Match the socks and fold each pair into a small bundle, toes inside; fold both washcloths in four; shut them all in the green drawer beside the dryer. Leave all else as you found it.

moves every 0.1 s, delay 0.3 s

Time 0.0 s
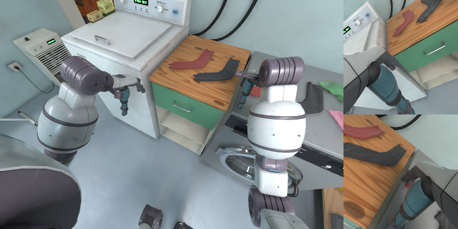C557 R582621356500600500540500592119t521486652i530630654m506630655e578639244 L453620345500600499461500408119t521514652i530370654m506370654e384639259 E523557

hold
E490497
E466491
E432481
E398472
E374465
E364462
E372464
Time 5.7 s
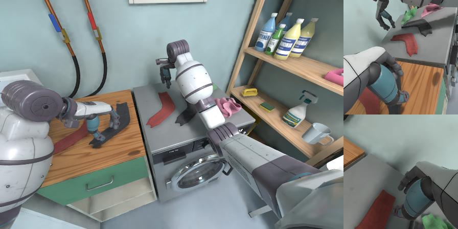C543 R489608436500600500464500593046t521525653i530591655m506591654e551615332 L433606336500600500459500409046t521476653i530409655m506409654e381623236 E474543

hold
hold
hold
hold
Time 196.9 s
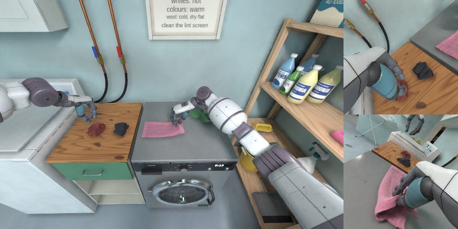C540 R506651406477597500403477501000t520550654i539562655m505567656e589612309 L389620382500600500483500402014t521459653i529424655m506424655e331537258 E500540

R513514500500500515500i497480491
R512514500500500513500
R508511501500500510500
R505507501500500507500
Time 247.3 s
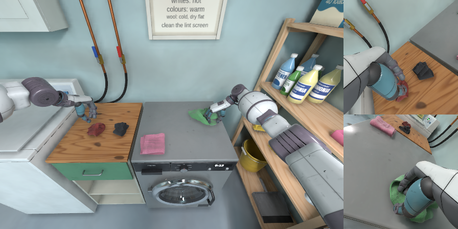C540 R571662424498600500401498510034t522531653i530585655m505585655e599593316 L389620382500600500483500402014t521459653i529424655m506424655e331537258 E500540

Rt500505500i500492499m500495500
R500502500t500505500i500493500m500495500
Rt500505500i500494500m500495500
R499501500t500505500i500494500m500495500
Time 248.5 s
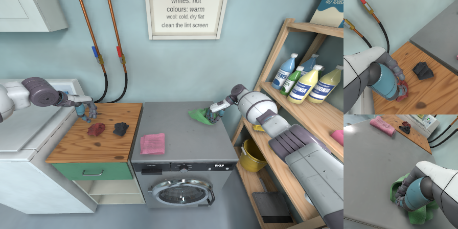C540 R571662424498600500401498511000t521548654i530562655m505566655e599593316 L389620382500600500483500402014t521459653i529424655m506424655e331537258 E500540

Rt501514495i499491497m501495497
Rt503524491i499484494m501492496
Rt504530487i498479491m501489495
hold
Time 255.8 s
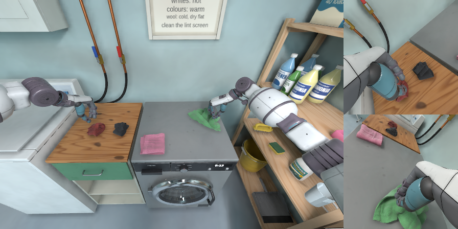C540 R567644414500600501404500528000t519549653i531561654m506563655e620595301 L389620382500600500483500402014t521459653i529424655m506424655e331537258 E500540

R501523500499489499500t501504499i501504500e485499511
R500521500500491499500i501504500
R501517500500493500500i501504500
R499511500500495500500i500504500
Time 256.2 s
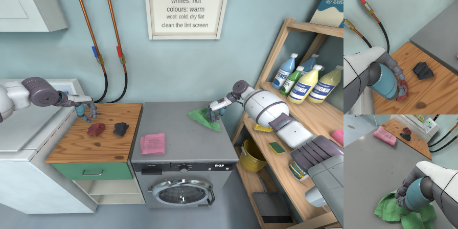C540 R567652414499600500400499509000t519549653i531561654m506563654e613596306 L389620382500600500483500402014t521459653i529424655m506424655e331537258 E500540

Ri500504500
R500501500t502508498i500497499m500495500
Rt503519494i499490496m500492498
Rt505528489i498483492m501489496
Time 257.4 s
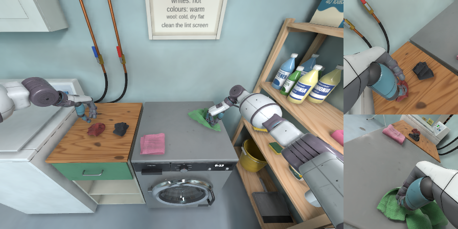C540 R567661413500600500400500500000t516550653i527558653m506561654e608597309 L389620382500600500483500402014t521459653i529424655m506424655e331537258 E500540

hold
hold
R502501498
R504501495
R507500492
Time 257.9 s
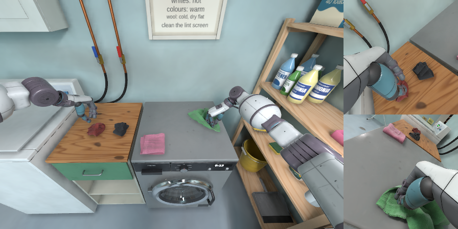C540 R567662413500600500400500500000t518552653i531557653m506561655e607597309 L389620382500600500483500402014t521459653i529424655m506424655e331537258 E500540

R509500489
R512500487i497485493
R512501485
R513500485
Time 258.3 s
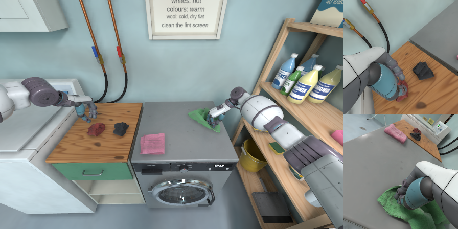C540 R568662411500600500400500500000t518552653i531558653m506561655e610598307 L389620382500600500483500402014t521459653i529424655m506424655e331537258 E500540

R512501485
R513500486
R512500485
R513500485
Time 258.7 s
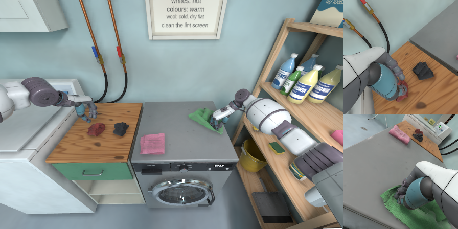C540 R573662405500600500400500500000t518552653i531559654m506561655e616600302 L389620382500600500483500402014t521459653i529424655m506424655e331537258 E500540

R512500485e516498486
R512501485
R512500485
R513500485
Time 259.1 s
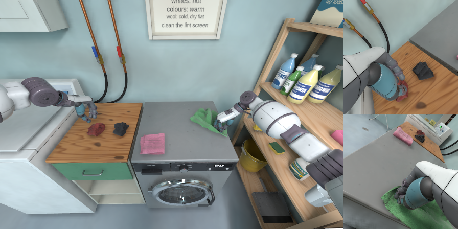C540 R578662400500600500400500500000t518552653i531559654m506561655e622600296 L389620382500600500483500402014t521459653i529424655m506424655e331537258 E500540

R512500486
R511501487
R510500488
R509500490
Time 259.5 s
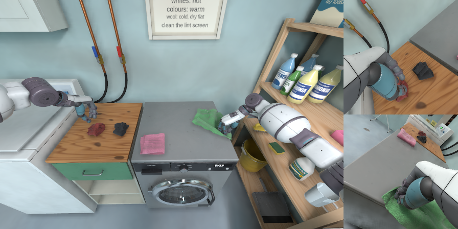C540 R583662394500600500400500500000t518552653i531559654m506561655e628600290 L389620382500600500483500402014t521459653i529424655m506424655e331537258 E500540

R506501493
R503501497
R501500499
hold
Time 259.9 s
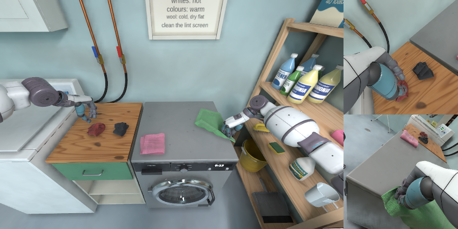C540 R587662389500600500400500500000t518552653i531559654m506561655e633600285 L389620382500600500483500402014t521459653i529424655m506424655e331537258 E500540

hold
R501495500500501501500
R501491499500502503500
R502488499500503504500
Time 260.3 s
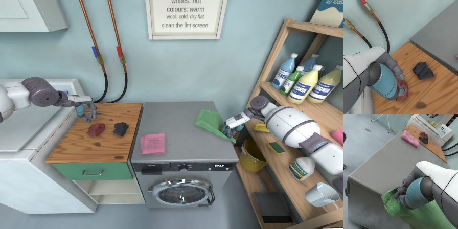C540 R587662388500600500400500500000t518552653i531559654m506561655e633600284 L389620382500600500483500402014t521459653i529424655m506424655e331537258 E500540

R502488499500503504500t506527489
R502487500500503503500
R501489499500502503500
R500494499t503499501i499505501m500503500
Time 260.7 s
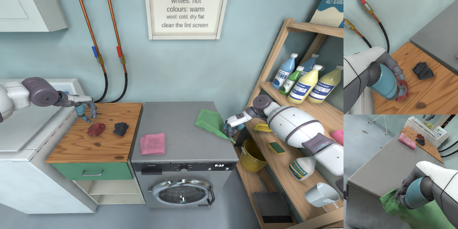C540 R588659388496600500400496503000t518552653i531559654m506561655e634599283 L389620382500600500483500402014t521459653i529424655m506424655e331537258 E500540

hold
hold
Rt502499500i500502500
Rt502501499i500500499
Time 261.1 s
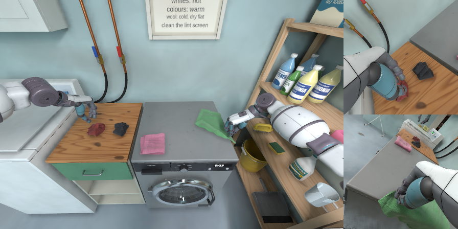C540 R588655388493600501400493505000t518552653i531562655m506563655e636599282 L389620382500600500483500402014t521459653i529424655m506424655e331537258 E500540

R500499500
R502498499500502502500t502496501i499504501m500505500
R503497498501503503500t502484501i500510500m500514500
R506497496501505505500t502478501i501522501m500524500
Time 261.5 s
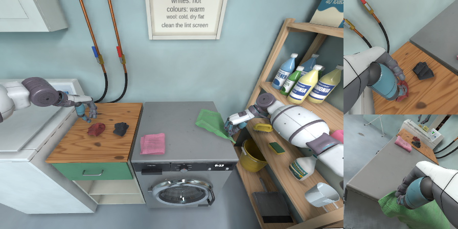C540 R588655388493600501400493505000t519551653i531565655m506565655e636599282 L389620382500600500483500402014t521459653i529424655m506424655e331537258 E500540

R507495495502507507500t501479500i500517500
R510495494502509509500i499516499m500513499e513500479
R510496493502509510500t500493499i499507499e514501477
R510496493502509510500m500502500
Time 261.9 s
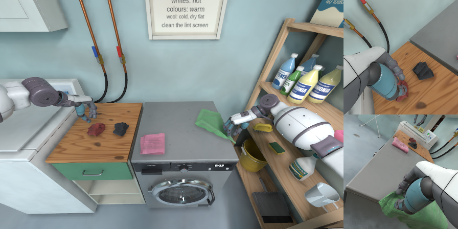C541 R589654387488599502401488510025t521535654i531579655m506582655e638599279 L389620382500600500483500402014t521459653i529424655m506424655e331537258 E500540

R509499492502510510500
R509498493502510510500
R510499492503510511500
R510500492503509511500
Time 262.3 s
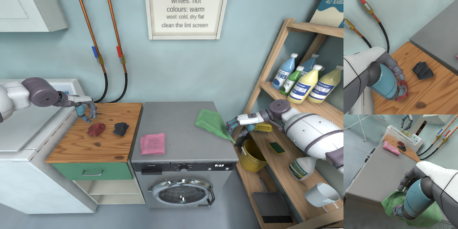C540 R593652384476597507406475522044t522526653i530590654m506590654e643600270 L389620382500600500483500402014t521459653i529424655m506424655e331537258 E500540

R509501491503509510500
R508502492504509510500
R508504491505509510500
R508506491506509510500
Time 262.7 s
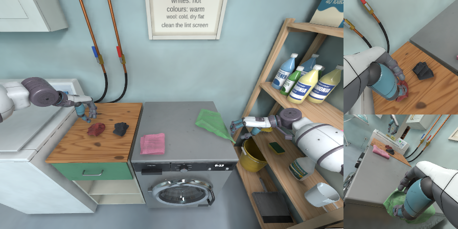C540 R596651382463592515414461533044t522526653i530590654m506590655e647602260 L389620382500600500483500402014t521459653i529424655m506424655e331537258 E500540

R508506491506509510500
R508508491506509510500
R507509492505508510500
R506510492505508509500e495515478
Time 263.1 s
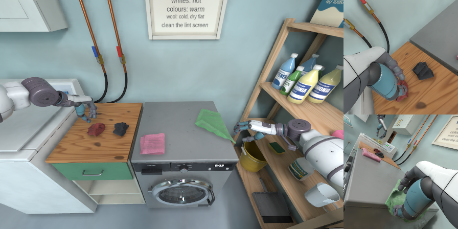C540 R599652379454585526425447540044t522526653i530590654m506590655e649605249 L389620382500600500483500402014t521459653i529424655m506424655e331537258 E500540

R506509493505508508500
R505507494504506506500
R503507496503504505500
hold
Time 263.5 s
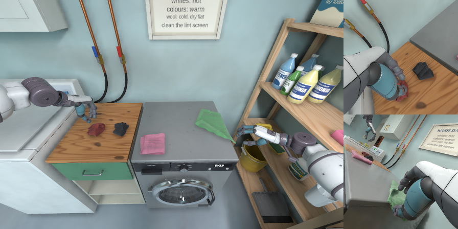C540 R601655376447576537437435544044t522526653i530590654m506590655e647612239 L389620382500600500483500402014t521459653i529424655m506424655e331537258 E500540

R500502499
R500500500
hold
hold
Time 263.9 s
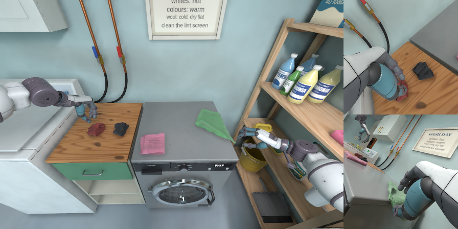C540 R603657375445572543443430544044t522526653i530590654m506590655e645617234 L389620382500600500483500402014t521459653i529424655m506424655e331537258 E500540

Re498504499
Re491513498
Re484521497
Re481523498
Re479524499
Re478524500
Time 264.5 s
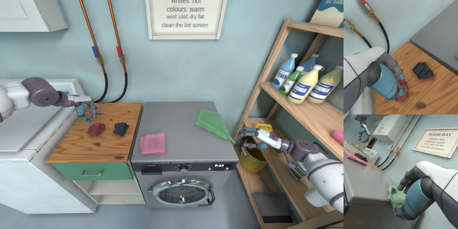C540 R603657375445572543443430544044t522526653i530590654m506590655e644618233 L389620382500600500483500402014t521459653i529424655m506424655e331537258 E500540

R499500501e476524501
Re475523503
Re474523504
R500500500499501500500e475521503
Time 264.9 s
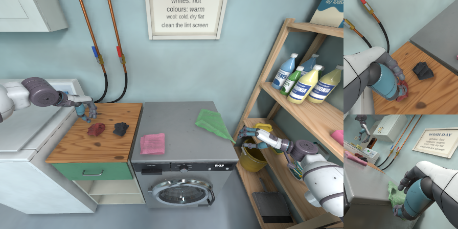C540 R603657375445572543443430544044t522526653i530590654m506590655e635628233 L389620382500600500483500402014t521459653i529424655m506424655e331537258 E500540

R499499500498503500500e482516499
R498497500496506501500e489509493
R497496500494510502500
R496495500492513502500
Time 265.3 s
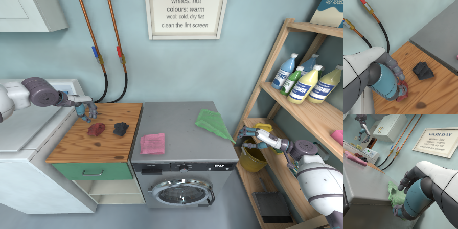C540 R603657375445572543444430545044t522526653i530590654m506590655e625637235 L389620382500600500483500402014t521459653i529424655m506424655e331537258 E500540

R496496499490515503500
R495495499490516503500
R494495500490516503500
R494496501489516503500
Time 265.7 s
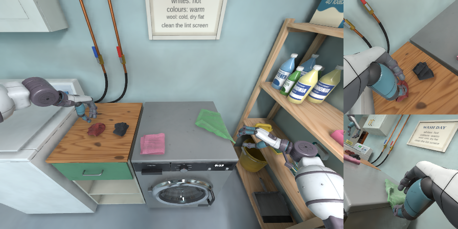C540 R602656375449574544451433557044t522526653i530590654m506590655e623640230 L389620382500600500483500402014t521459653i529424655m506424655e331537258 E500540

R495497501489517503500
R495497500489517503500
R494497500490517503500e512490491
R493498500490516503500e501500495
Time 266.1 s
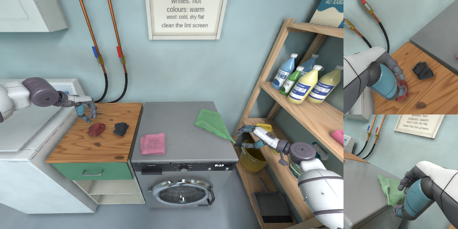C540 R600655375455579542469442575044t522526653i530590654m506590655e628636223 L389620382500600500483500402014t521459653i529424655m506424655e331537258 E500540

R492500501490516503500e487512498
R493498502490517503500e477520503
R494499502489517503500e470525506
R494500501489517503500
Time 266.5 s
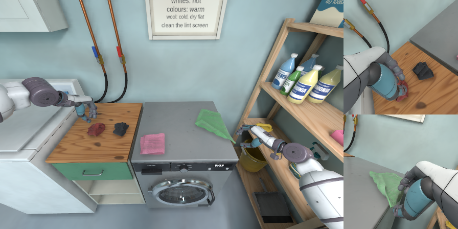C540 R598654375461583540490453588044t522526653i530590654m506590655e633632219 L389620382500600500483500402014t521459653i529424655m506424655e331537258 E500540

R494499502489517502500
R493501502489517502500
R493501502488517502500
R493502502488517503500
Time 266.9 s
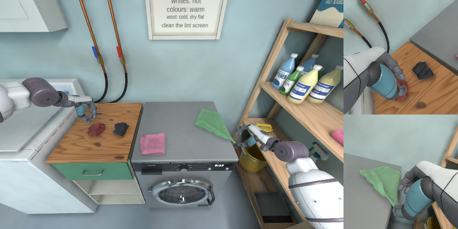C540 R596653376466587536513466593044t522526653i530590654m506590655e622641221 L389620382500600500483500402014t521459653i529424655m506424655e331537258 E500540

R492501502489516502500
R492503502489516502500
R499502499499500500500
R500502500
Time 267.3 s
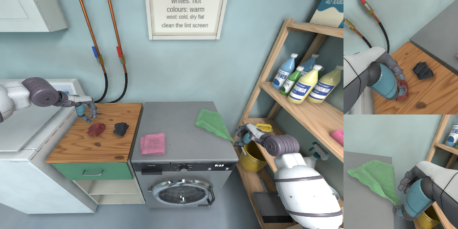C540 R594654376470590530536482591044t522526653i530590654m506590655e611649227 L389620382500600500483500402014t521459653i529424655m506424655e331537258 E500540

hold
hold
hold
R500501501e504498499
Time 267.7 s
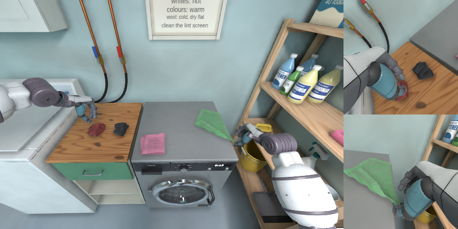C540 R594654376471591529539484591044t522525653i530590654m506590655e610649228 L389621382500600500483500402014t521459653i529424655m506424655e331537258 E500540

Re510494499
Re516490498
Re516489498
hold
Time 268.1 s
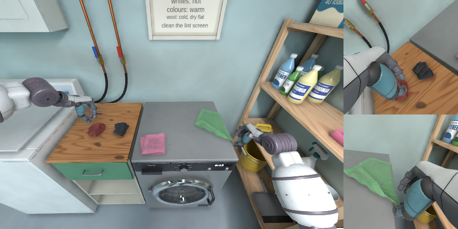C540 R594654376471591529539484591044t522525653i530590654m506590655e610649228 L389621382500600500483500402014t521459653i529424655m506424655e331537258 E500540

hold
hold
hold
Re504498500
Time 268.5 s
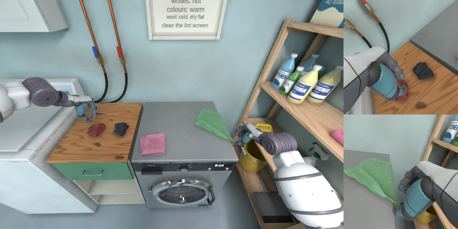C540 R594654376471591529539484591044t522525653i530590654m506590655e616645228 L389620382500600500483500402014t521459653i529424655m506424655e331537258 E500540

Re518488499
Re532477498
Re538469499
Re538467500
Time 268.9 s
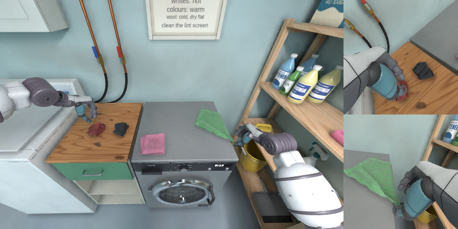C541 R594654376471591529539484591044t522525653i530590654m506590655e616645227 L389620382500600500483500402014t521459653i529424655m506424655e331537258 E500540

R500501499e536466501
Re534465503
R500500500e532465505
Re530464506
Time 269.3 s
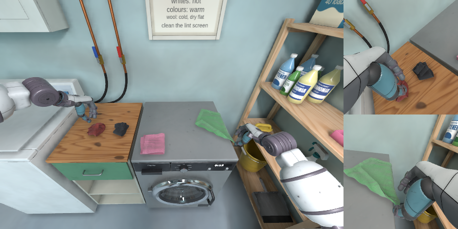C540 R594654376471591529539483591044t522525653i530590654m506590655e630635227 L389620382500600500483500402014t521459653i529424655m506424655e331537258 E500540

Re527465507
R501499500e525464508
Re523465509
Re520466510
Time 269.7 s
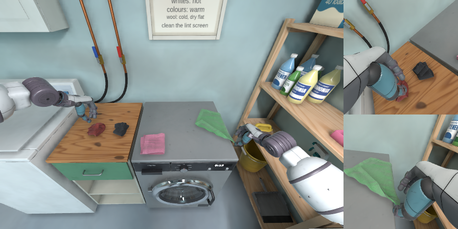C540 R594654376471591529539483591044t522525653i530590654m506590655e642621229 L389621382500600500483500402014t521459653i529424655m506424655e331537258 E500540

Re518467510
Re515468510
R501501499499500500500e514470510
Re512472510
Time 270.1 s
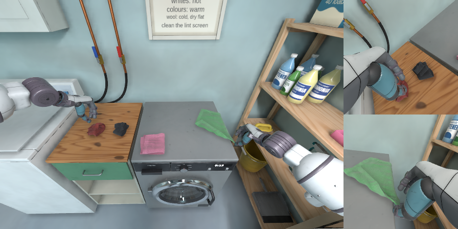C540 R594654376471591529539483591044t522525653i530590654m506590655e652607232 L389620382500600500483500402014t521459653i529424655m506424655e331537258 E500540

Re510474510
Re509475510
Re508476509
Re506479509
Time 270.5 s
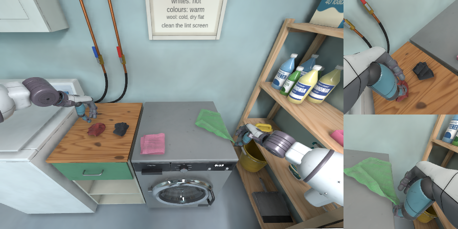C540 R594654376471591529539484591044t522525653i530590654m506590655e657595236 L389621382500600500483500402014t521459653i529424655m506424655e331537258 E500540

Re506479508
Re504483508
R501501499
hold
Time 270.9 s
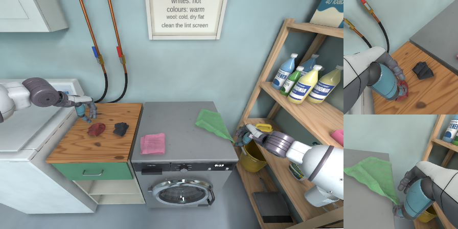C540 R594654376471591529538483591044t522525653i530590654m506590655e660586240 L389621382500600500483500402014t521459653i529424655m506424655e331537258 E500540

hold
hold
hold
R497501501497505501500
